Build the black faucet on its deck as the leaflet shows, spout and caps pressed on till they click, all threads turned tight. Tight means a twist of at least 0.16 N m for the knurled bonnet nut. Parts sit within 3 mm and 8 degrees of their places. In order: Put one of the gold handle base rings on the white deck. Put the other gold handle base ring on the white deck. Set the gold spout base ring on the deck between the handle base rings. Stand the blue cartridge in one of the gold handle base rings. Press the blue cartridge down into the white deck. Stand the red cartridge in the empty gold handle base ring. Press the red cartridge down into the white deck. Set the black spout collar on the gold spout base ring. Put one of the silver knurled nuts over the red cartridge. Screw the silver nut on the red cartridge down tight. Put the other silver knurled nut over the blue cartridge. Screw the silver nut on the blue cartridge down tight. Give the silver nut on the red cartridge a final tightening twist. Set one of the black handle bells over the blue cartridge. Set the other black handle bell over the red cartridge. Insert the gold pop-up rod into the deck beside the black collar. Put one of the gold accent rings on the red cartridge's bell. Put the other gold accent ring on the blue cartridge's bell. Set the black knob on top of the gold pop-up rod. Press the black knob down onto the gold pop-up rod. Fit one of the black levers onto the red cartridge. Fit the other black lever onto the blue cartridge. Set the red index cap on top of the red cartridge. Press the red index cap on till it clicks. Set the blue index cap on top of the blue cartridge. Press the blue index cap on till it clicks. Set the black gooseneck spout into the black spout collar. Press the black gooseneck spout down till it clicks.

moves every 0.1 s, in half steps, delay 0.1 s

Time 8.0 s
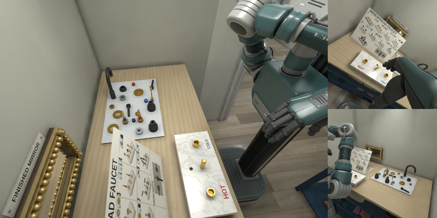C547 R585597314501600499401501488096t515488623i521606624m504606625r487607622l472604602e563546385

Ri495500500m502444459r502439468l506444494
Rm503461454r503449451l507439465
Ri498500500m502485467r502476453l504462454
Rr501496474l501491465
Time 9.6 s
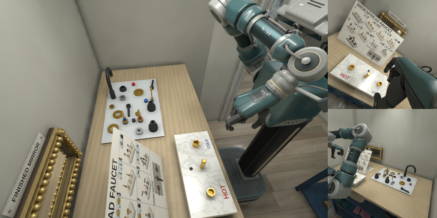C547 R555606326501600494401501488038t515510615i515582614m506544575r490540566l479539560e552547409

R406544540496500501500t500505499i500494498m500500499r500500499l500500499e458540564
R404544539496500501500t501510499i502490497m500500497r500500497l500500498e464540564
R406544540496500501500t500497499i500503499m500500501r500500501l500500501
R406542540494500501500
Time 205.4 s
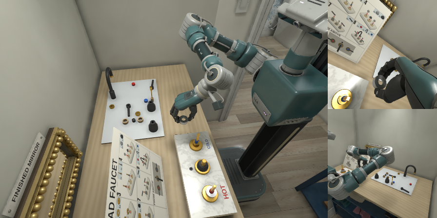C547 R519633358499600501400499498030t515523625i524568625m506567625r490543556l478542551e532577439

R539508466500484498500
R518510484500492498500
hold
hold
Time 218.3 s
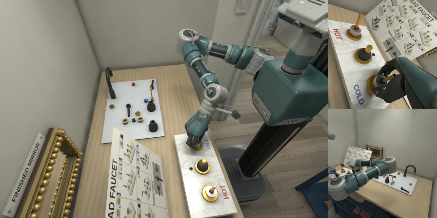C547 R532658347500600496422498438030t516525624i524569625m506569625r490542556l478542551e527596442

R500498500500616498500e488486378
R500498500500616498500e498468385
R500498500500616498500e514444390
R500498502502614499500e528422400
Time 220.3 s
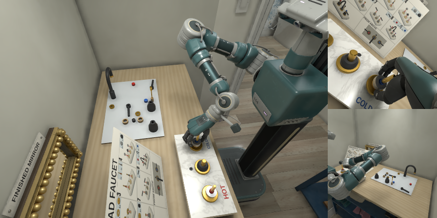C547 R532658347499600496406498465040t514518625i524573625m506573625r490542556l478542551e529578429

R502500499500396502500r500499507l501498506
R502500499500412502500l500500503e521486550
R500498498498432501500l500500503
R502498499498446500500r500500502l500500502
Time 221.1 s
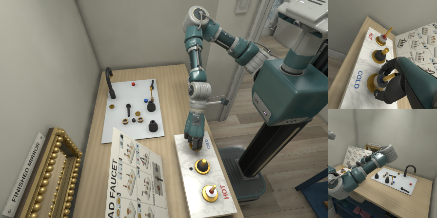C547 R532658347499600497488497401040t515519625i524574625m506574625r490540565l478540558e535573445

R502500499500444502500l501499501e474614525
R503498497500438502500e476616507
R503498497501420502500e475616484
R502500499501400502500
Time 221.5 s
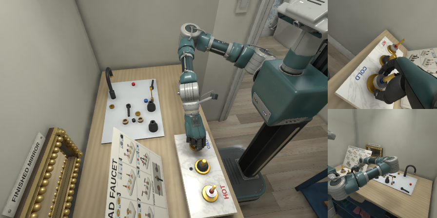C547 R532658347499600496526497404040t515519625i524574625m506574625r490540566l479539559e530594450

R502500499499386504500
R503498497499384504500e474530410
R502500499501384504500
R502500499503384505500e484494395
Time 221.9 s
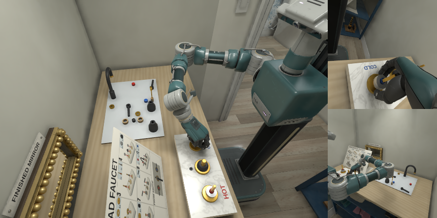C547 R532658347499600496585498447040t515519625i524574625m506574625r490540566l479539560e525609437

R502500499503384507500e492480395
R500498498503386507500
R500500500503386507500e504466406
R500502500503384507500e512430414
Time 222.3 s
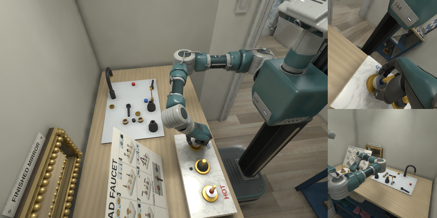C547 R532658347500600495597501524040t515519625i524574625m506574625r490540566l479539560e523607417

R498500500503384507500
R500498500503392507500
R500500500503432503500
R500500500501472502500
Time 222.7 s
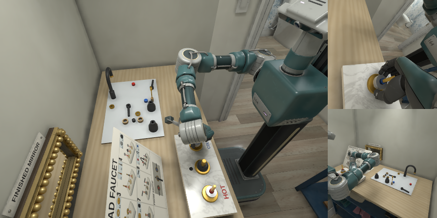C547 R532658347500600496550504586040t515519625i524574625m506574625r490540566l479539560e525598403

hold
hold
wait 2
Rt500506500i500495500m500495500
hold
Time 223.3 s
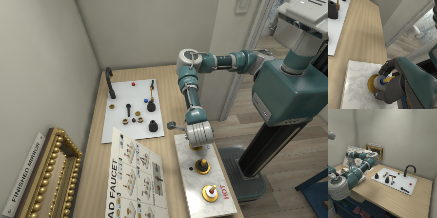C547 R532658347499600496539504592040t515519625i524574625m506574625r490540566l479539560e525598402

Ri500495500m500495500
Rt501500500i500495500m501500500
Rt500502500i499500500m500499500
Rt501506498i499498499m500497499
Rt501511498i499497499m500495499r500500497l500500498
Rt501510498l501500497
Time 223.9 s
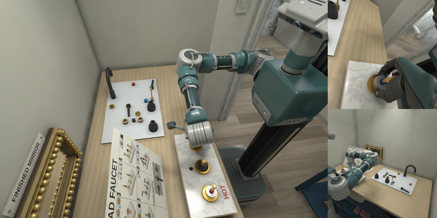C547 R532658347499600496539504592032t515523625i524569625m506570626r490540566l479539560e525598402

Rr500500497
Rr500500497l501501497
R502500500500524500500r500500497e502482500
R504500501500566498500e500478518
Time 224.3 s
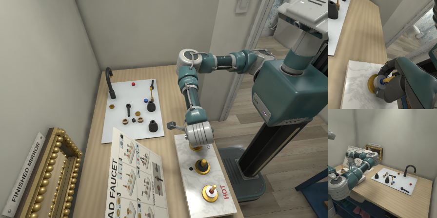C547 R532658347499600496539504592031t515524624i524569625m506570626r490540562l479539556e525598402

R502500500499600498500r500500497l500500498
R502500500499614498500e490512561
R502500500499614496500
R504500499499614496500t501509498i500496499m499495498r500501498l500501498
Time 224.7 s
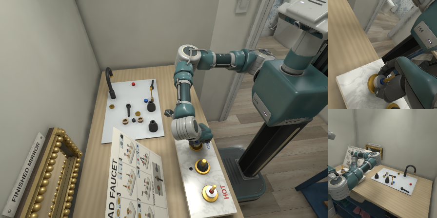C547 R532658347499600497584503554031t515524624i524569625m507570626r490540559l479540554e524596409

R504500499497614497500t501511498i499495499m499494498
R502500499499614498500e506500604
R502500499499614496500i499495499r499501499l500501499e514486600
R502500499499614496500t501511498
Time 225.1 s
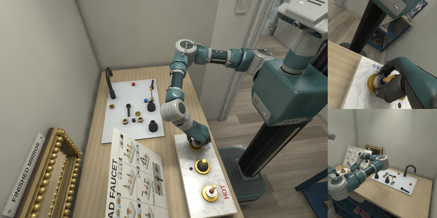C547 R532658347499600497597501476030t515524624i524569625m506570625r490541557l479541552e524598428

R502500499499616498500r500501499e527460585
R502500499499616498500r500501499e534428564
R502500499499606498500i499494499e539396534
R500502498499590498500
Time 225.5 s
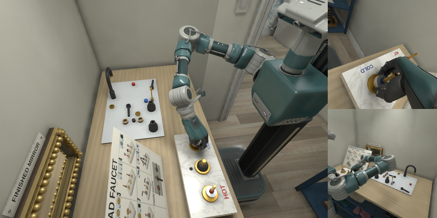C547 R532658347499600497550498413030t514525624i524569625m506570626r490542556l478542551e529589445

R500502498500578500500e551356448
R500502498500564500500t501508498i499495499r500501500
R500502500500544500500t501510498i499494499
R500502502500528498500m500493498
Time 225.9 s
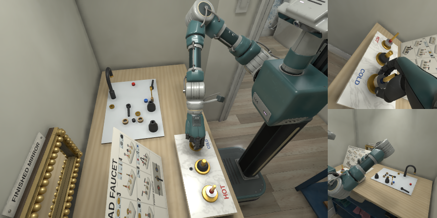C547 R532658347499600497496497400030t515525624i524569626m506570626r490543556l478542551e539561436

R500502502500522500500t501509498m500494498
R498502501500520500500t501510498m500493498e540452433
R500500500500518500500i499493498e527474457
R500502502500518500500t499509498e513488480
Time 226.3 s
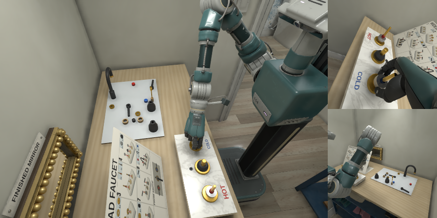C547 R532658347499600496479496402030t516525624i524570626m506570626r490543556l478542551e550547421

R500502500500518500500e511490480
R500502500502518500500e510490482
R500500500502516500500
R500500500502512500500
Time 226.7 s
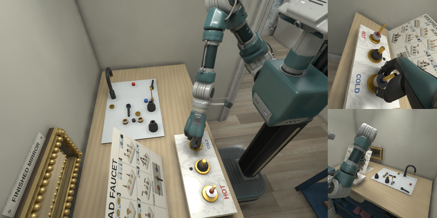C547 R532658347499600496466496406030t516526624i525570625m506570626r490543556l478542551e552544417

hold
hold
hold
Rt499506499i499495499m500495498
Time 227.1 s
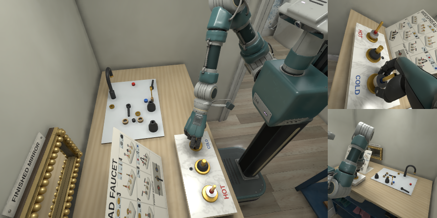C547 R532658347499600496461496408030t516526624i525570625m506570626r490543556l478542551e554543414

Rt500501500i500499500m500499500
Rt500499500i500501500m500501500
Rt500499500i500501500m500502500
Rt500498500i499502500m500502500
Rt500497500i499502500m500503500
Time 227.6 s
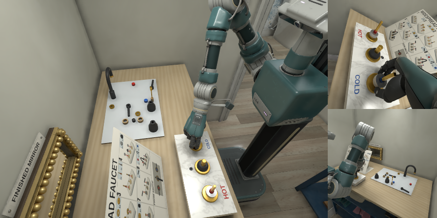C547 R532658347499600496461496408033t516524624i525573626m506571626r490543556l478542551e554543414

Rt500493500i499505500m500506500r500499502l500499501
Rt499494500r500500504l501497503
Rt499495500i499502500m500503500r500499504l500498505
Rl500499503
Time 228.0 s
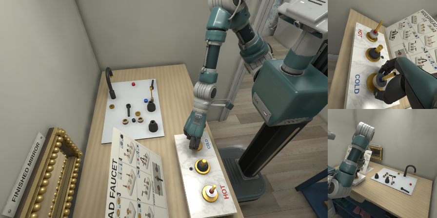C547 R532658347499600497461496408043t516519624i524577626m506577626r490542558l478540552e554543414

Rr500497504l500500502
Rr500498504l500501503
R502500499500496500500r500499505
R502500499500480500500r500500502
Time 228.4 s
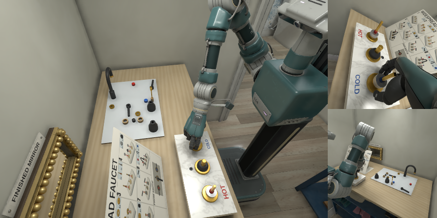C547 R532658347499600497461496408046t515517624i524577626m506578626r490540563l478539556e554543414

R500500498500466500500r500500502l501500501
R500500500502460500500
R502500499502460500500e451558571
R505500497501460502500l500499501
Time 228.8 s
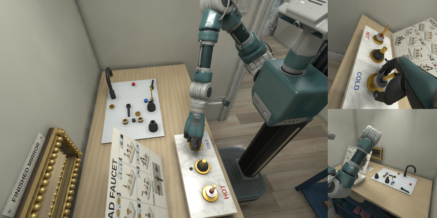C547 R532658347500600497480497402046t515517624i523577626m506578626r490540566l479540558e548549423

R500500498501460502500
R500500498502458500500
R500500500500460500500
R502500500500460500500
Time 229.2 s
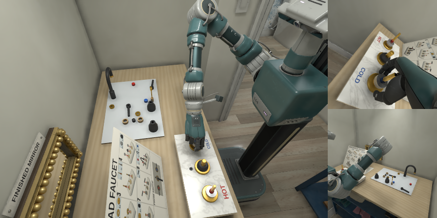C547 R532658347499600498509499400046t515516624i523577626m506578626r490540566l478539559e538563437

R502498499500458500500
R503498497502458500500
R502500499502460500500
R503500497502460500500
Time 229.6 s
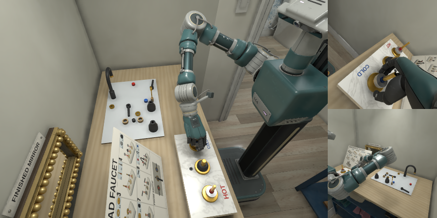C547 R531658348499600499537499407046t515516624i523577626m506578626r490540566l478539559e532578443

R502500499500460500500e485536486
R502500499500460500500
R502500499500458500500
R503498497500450500500e485528470
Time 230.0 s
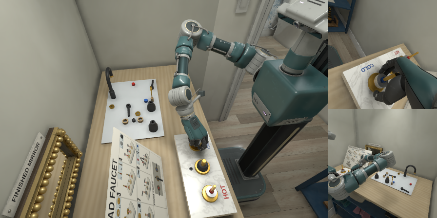C547 R531658348499600499561500421046t515516624i523577626m506578626r490540566l478539559e529585440

R503500497502442500500
R501500496502438500500
R500500498502436500500e488520448
R502498500500438500500
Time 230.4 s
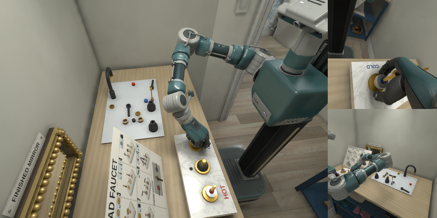C547 R531658347499600499587501450046t515516624i523577626m506578626r490540566l478539559e526591433

R502498499502438500500e493508443
R502500499502438500500
R501500496502438500500e497506442
R502500499502438500500
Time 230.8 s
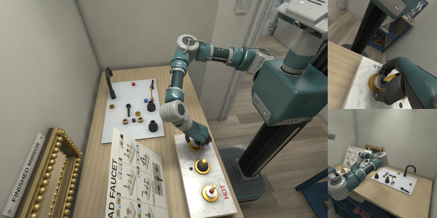C547 R531658348499600499600501493046t515516624i523577626m506578626r490540566l478539559e524593422

R502500499502438500500e502500447
R502500499502438500500
R500500498502438500500e508488450
R502500499500438500500
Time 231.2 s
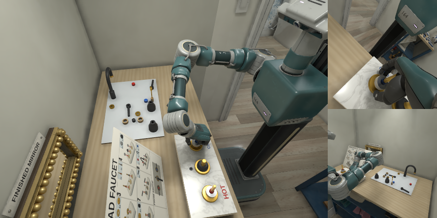C547 R531658348499600499593501536046t515516624i523577626m506578626r490540566l478539559e524594411

R502498499500444500500e508486465
R502498499500466500500
hold
hold
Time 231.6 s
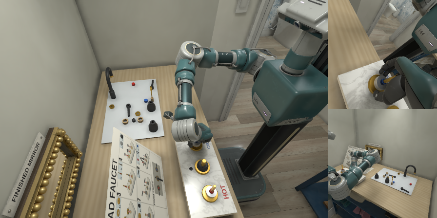C547 R531658347499600499574501567046t515517624i523577626m506578626r490540566l478539559e526591404

R502500500
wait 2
R504500501
hold
R502500500
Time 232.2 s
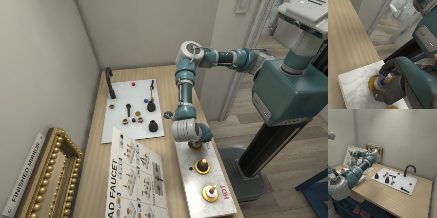C547 R531658348499600499574501567046t515516624i523577626m506578626r490540566l478539559e526591404

hold
hold
Re498510501
Re493534504
Re489558510
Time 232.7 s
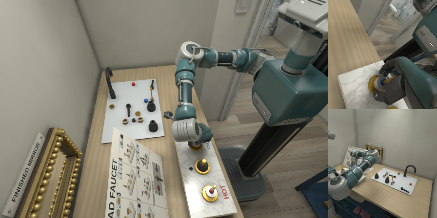C547 R532658348500600499574501567046t515517624i523577626m506578626r490540566l478539559e526592405

Re489572510
R502500499500500502500e493572504
R502498499e496564501
hold
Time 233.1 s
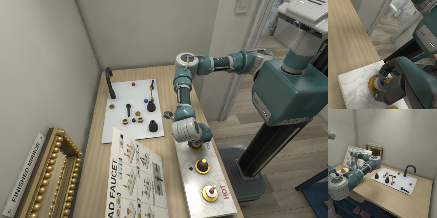C547 R531658348499600499574501567046t515517624i523577626m506578626r490540566l478539559e524605407

hold
hold
hold
R505500495t500505500i500494500m500494500
R506500491502500500500
